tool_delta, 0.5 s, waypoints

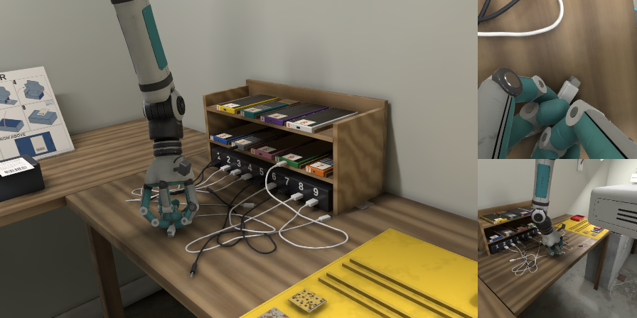R -167 454 857, 2 92 -40, -89 20 40, 11, tips 0 -12 133, -21 7 91, 9 12 130, 14 1 115, 10 -10 116. Base. Camera 459, -2 34 94, 100 7 0

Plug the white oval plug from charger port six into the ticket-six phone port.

R500500501500500500489t500503498i501500501m496496496r500498499l501502499
